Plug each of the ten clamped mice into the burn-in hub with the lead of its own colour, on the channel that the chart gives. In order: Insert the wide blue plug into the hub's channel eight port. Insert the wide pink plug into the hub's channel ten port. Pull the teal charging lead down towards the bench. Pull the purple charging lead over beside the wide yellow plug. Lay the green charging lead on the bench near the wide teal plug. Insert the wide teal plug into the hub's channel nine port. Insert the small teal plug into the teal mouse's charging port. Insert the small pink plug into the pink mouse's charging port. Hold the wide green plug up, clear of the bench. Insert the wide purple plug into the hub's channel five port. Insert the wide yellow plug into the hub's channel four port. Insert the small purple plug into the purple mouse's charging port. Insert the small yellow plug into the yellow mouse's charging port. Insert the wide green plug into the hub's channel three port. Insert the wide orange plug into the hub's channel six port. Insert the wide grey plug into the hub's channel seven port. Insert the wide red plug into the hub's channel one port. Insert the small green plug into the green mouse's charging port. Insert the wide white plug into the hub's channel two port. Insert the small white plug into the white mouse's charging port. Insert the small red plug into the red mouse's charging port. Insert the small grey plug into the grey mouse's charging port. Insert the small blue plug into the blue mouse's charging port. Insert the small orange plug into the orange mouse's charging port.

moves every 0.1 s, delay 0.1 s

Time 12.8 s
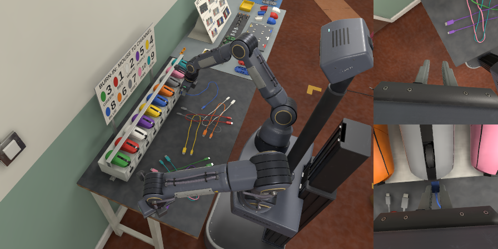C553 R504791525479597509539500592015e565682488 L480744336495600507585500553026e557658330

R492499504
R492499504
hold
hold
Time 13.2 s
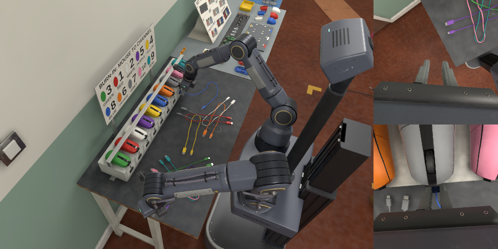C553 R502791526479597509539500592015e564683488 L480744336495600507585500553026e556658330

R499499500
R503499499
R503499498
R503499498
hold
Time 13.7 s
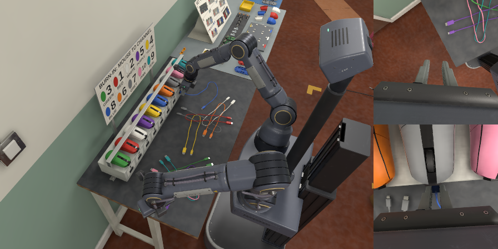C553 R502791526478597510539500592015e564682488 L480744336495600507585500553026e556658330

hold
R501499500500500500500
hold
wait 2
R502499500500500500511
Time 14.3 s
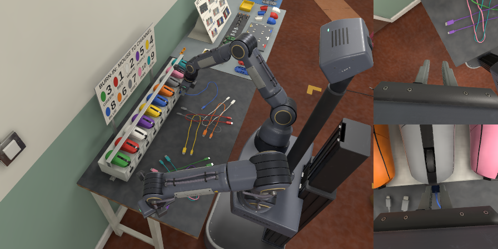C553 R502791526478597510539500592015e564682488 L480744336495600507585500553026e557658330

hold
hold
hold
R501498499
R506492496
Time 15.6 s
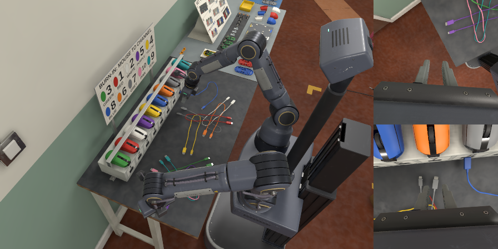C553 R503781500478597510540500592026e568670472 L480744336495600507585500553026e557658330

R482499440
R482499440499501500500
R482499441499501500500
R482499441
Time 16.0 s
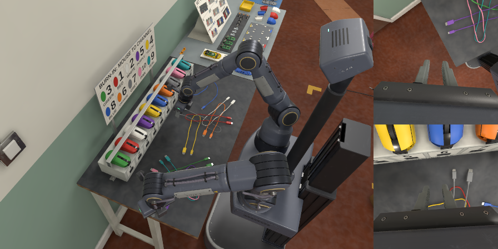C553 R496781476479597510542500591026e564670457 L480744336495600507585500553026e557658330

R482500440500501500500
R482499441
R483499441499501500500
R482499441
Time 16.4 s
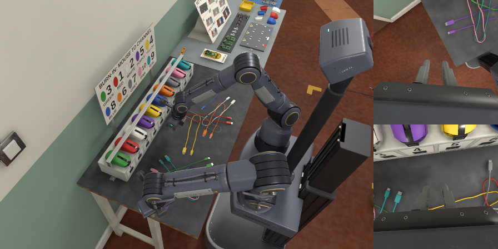C553 R488781451479597510543500590026e560673441 L480744336495600507585500553026e557658330

R482499441
R482499440500501500500
R483499441
R484501444500501500500e492523466
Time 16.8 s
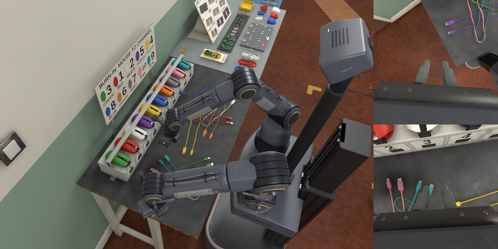C553 R481781427480597510544500590026e557678427 L480744336495600507585500553026e557658330

R485503449499501500500e492525470
R489508461
R493511478
R498509491
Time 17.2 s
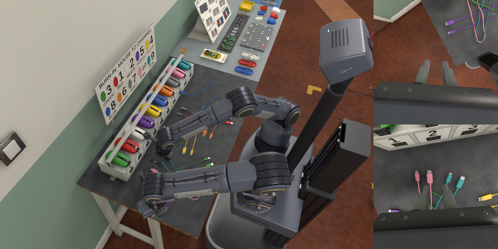C553 R475783406480598510545500589026e554688414 L480744336495600507585500553026e557658330

R500504497
hold
hold
hold
hold
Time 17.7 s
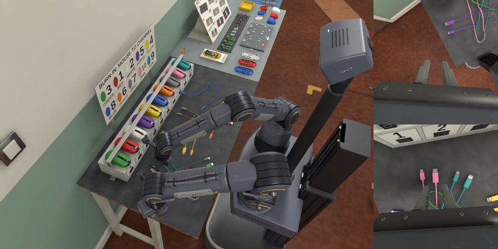C553 R474785403480598510545500589026e553690413 L480744336495600507585500553026e557658330

R501499501
R501499502
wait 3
R500508501499501499500
R498518501499503498500
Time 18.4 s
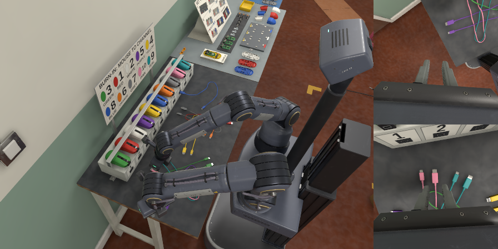C553 R474785404480598510545500589026e553690413 L480744336495600507585500553026e557658330

R497524502499503498500
R497524501
R497522502
R498519502
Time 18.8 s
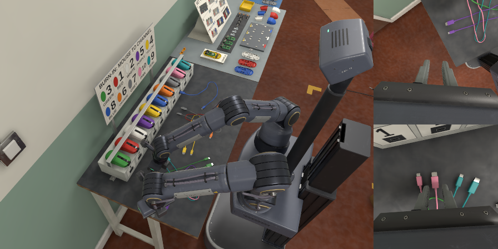C553 R472795404483598509548500588026e549696413 L480744336495600507585500553026e557658330

R499511502500500500500
hold
hold
R501499500500500500474
hold
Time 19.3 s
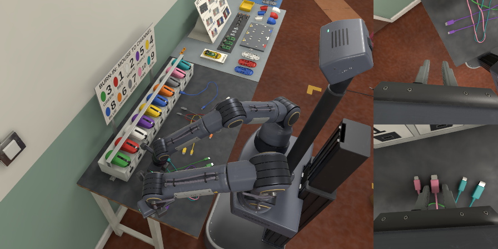C553 R471799405483598509548500588026e547700413 L480744336495600507585500553026e557658330

hold
hold
hold
hold
hold
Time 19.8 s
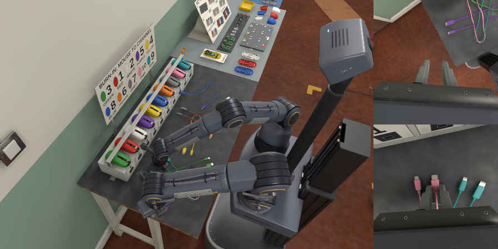C553 R471799405483598509548500588015e546700413 L480744336495600507585500553026e557658330

R501499501
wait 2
R504488499
R506474498500500501500
R507457498501500503500
R507447499502500504500
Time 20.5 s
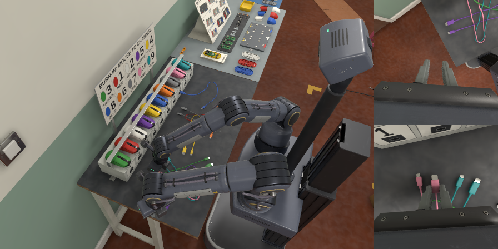C553 R472792404482598509548500588015e548696413 L480744336495600507585500553026e557658330

R506439499503500506500
R506436500504500507500
R507435500505500507500
R507435500505500507500
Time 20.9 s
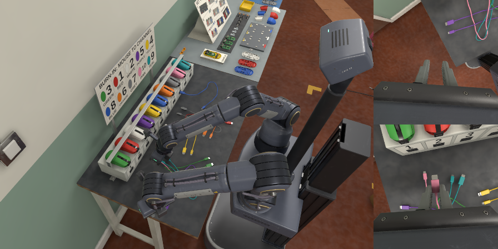C553 R475768404474596513548501588015e559683413 L480744336495600507585500553026e557658330

R507436500505500508500
R508437500505500509500
R509440500505500509500
R510440499505500509500
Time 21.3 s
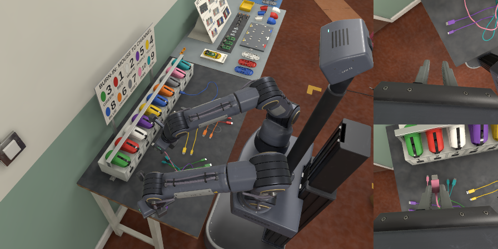C553 R477742403463591520547500588015e572673413 L480744336495600507585500553026e557658330

R511442499505500509500e527487495
R511443499506500510500
R512445498506500510500
R513446499506501510500
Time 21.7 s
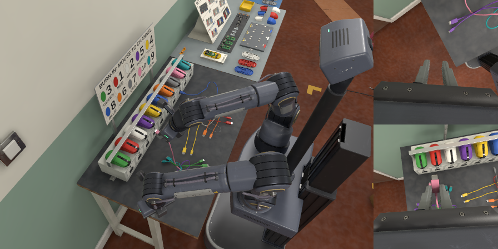C553 R481718403451583526547500588015e584667412 L480744336495600507585500553026e557658330

R513447499506501510500
R513446498506500511500
R514446498506500511500
R514447498506500511500
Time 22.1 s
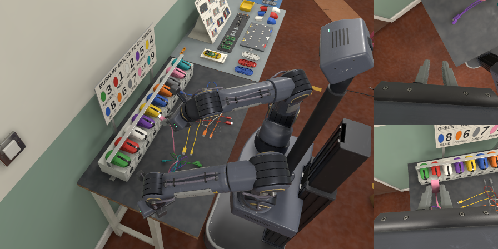C553 R486696402439572532547500588015e593663412 L480744336495600507585500553026e556658330

R513447498506500510500
R513447498506500510500
R513447499506500510500
R513449499505500510500
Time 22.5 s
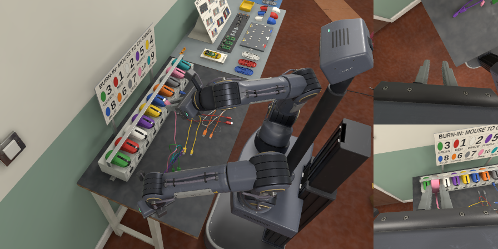C553 R491675401430560538547500588015e600662412 L480744336495600507585500553026e556658330

R511460499504501508500
R508472500503501506500
R504485500
hold
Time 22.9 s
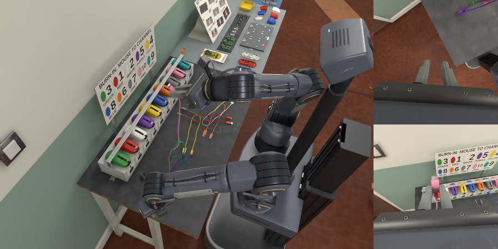C553 R494660401424551541548500588015e602662411 L480744336495600507585500553026e556658330

hold
hold
hold
hold
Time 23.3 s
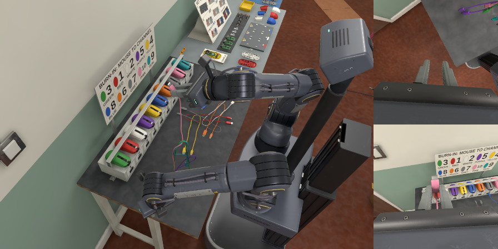C553 R494660401424550541548500588015e602662411 L480744336495600507585500553026e556658330

hold
R503500501
hold
hold
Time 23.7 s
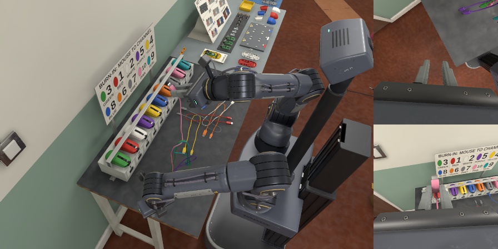C553 R495660401424551541548500588015e602662411 L480744336495600507585500553026e556658330

hold
hold
hold
hold
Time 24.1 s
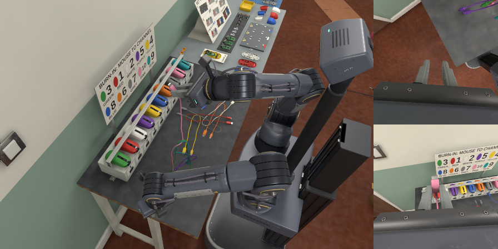C553 R495660401424551541548500588015e602662411 L480744336495600507585500553026e556658330

hold
hold
hold
hold
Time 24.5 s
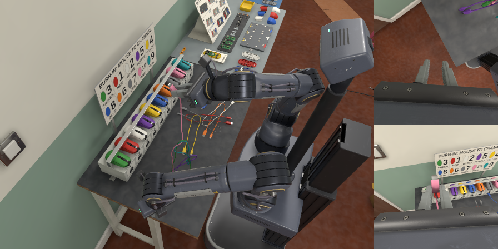C553 R495660401424551541548500588015e602662411 L480744336495600507585500553026e556658330

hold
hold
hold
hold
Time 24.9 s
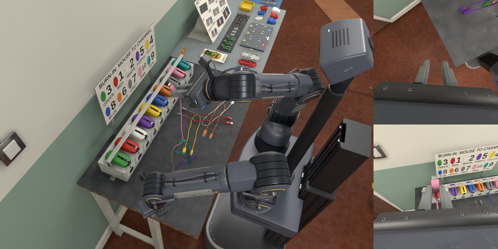C553 R495660401424551541548500588015e602662411 L480744336495600507585500553026e556658330

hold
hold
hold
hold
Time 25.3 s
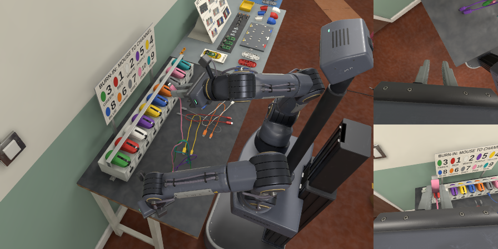C553 R495660401424551541548500588015e602662411 L480744336495600507585500553026e556658330

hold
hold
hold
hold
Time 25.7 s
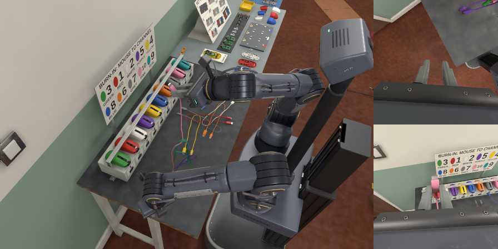C553 R495660401424551541548500588015e602662411 L480744336495600507585500553026e556658330

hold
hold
L510495508505501503509
L519490518510503506500
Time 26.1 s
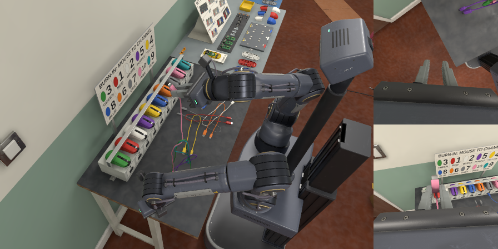C553 R495660401424551541548500588015e602662411 L480744336495600508585500553026e556658330

L531484528516505509500
L539480536521506511500
L544478540524506513500
R501499500 L546477543526506513500
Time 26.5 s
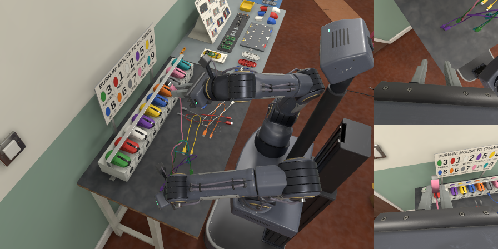C553 R495660401424551541548500588015e602662411 L493738348483593532588500547035e573658326

L542481544526506511500
L535486546525506510500
L526493547522505509500
L518499545518503507500
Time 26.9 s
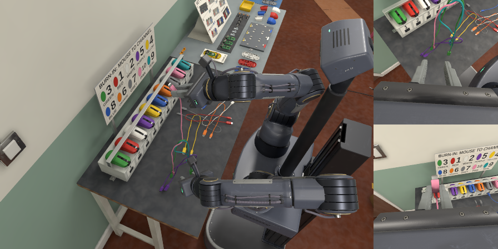C553 R495660400424551541548500588015e602662411 L508731366473573563592500540035e597664319

L510505542514502505500
L505508538512501504500
L503508532509501503500
L502507525507501503500
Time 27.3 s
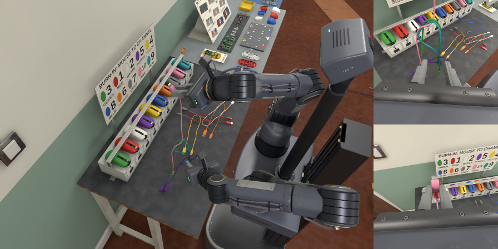C553 R495660400424550541548500588015e602662411 L512733383469557576593500538035e597668313

L501504515
hold
hold
hold
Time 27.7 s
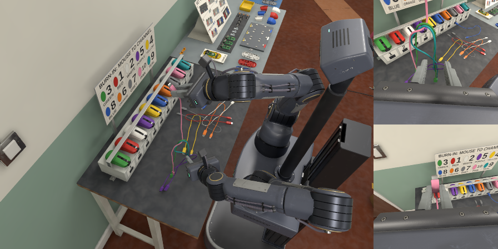C553 R495660400424550541548500588015e602662411 L512735388469553579593500537035e592668310

L497503509
L493507518
L491510524501500500500
L490510525
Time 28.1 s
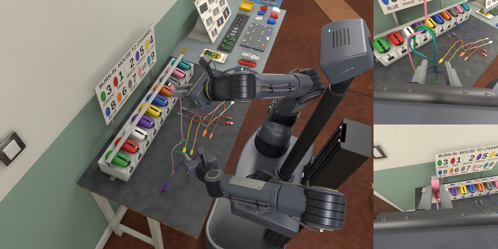C553 R495660400424550541548500588015e602662411 L510737392469553579593500537035e587666311

L491509523
L492508520
L496504512
hold
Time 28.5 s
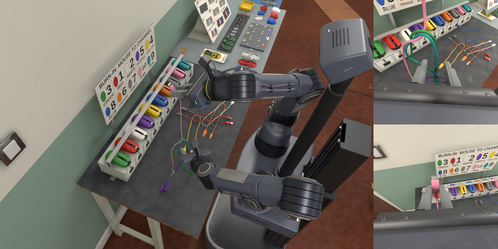C553 R495660400424551541548500588015e602662411 L506741401469553579593500537035e574662316

hold
L502499500500500500465
hold
hold
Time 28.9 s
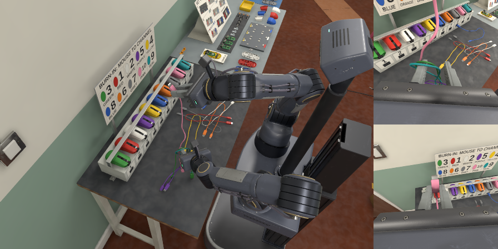C553 R495660400424550541548500588015e602662411 L506741401469552579593500537035e573662316

hold
hold
hold
hold
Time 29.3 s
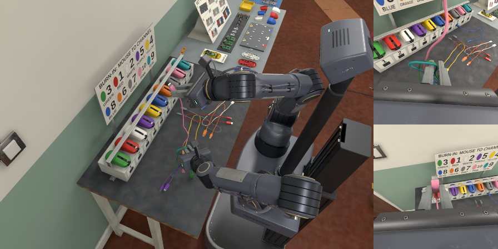C553 R495660400424550541548500588015e602662411 L506741401469553579593500537003e573662316

hold
hold
hold
hold
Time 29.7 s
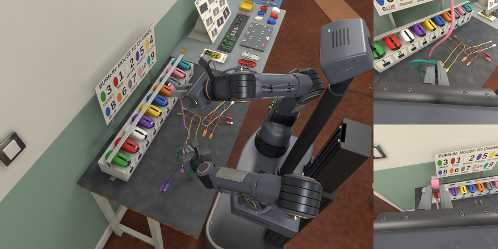C553 R495660400424550541548500588015e602662411 L506741401469552579593500537003e573662316

hold
L501499502
hold
hold
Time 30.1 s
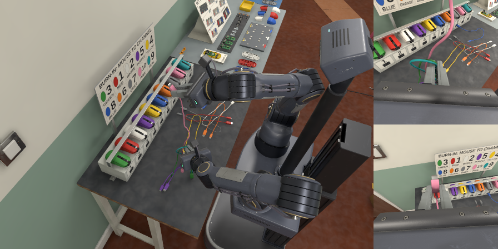C553 R495660400424550541548500588015e602662411 L506741401469553579593500537003e573662316

hold
hold
hold
R502498505500502501500 L501507494
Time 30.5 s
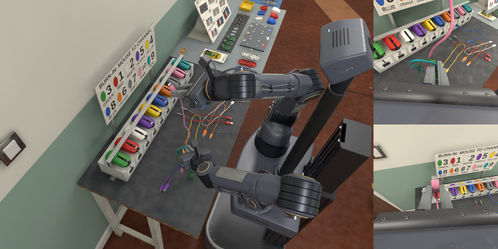C553 R495660400424550541548500588015e602662411 L506741401469553579593500537003e573662316

R502497510500505501500 L501516487499502500500
R502497512500506500500 L500524481499503500500
R502497513500507500500 L499527478498503500500
R502497514500507500500 L499529477498504499500
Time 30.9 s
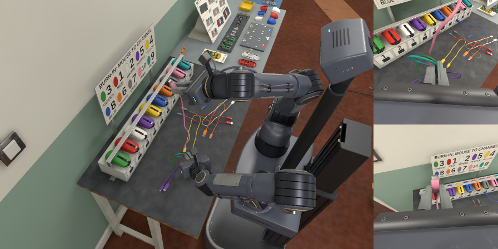C553 R495659404427550546553501585015e601662411 L506748395471553580594500534003e570660320

R502496513500507500500 L499529477498504499500
R502496513500507500500 L497530477498504499500
R502497513500507500500 L497530477497504500500
R502497513500507500500 L497529477497505500500
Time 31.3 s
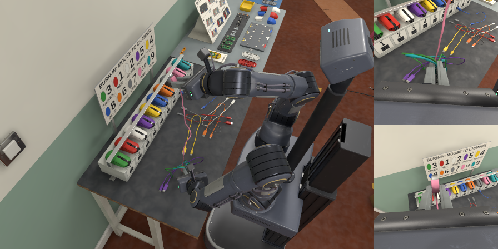C553 R495658409432550553561501579015e598663410 L505760385476556580596499529003e556657334

R503497512500507500500 L497528477497505500500
R502496512501507500500 L498529477497505499500
R502496513501507500500 L498528479497505499500
R503496513500507500500 L498527481497505499500
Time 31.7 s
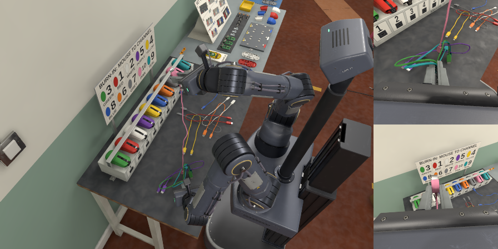C553 R495657414437550560569500573015e595664409 L503772376482559579598500522003e536662345

R503496512500507501500 L498525482497504500500
R503496513500507500500 L498525483497504500500
R503496512500507500500 L498523484497504500500
R503497513500507500500 L498520487497504500500
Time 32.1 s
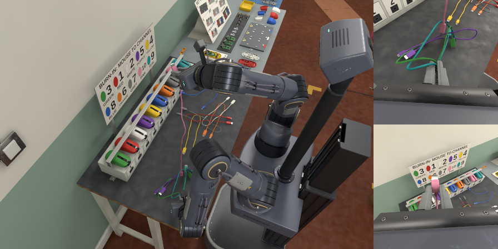C553 R496655419443550565576500565015e591666409 L502783368488562578599500516003e521671347

R503497512500506500500 L498516489498503500500
R503496513500507500500 L500510493
R503496512500507500500 L501503498499501500500
R503497512500506501500
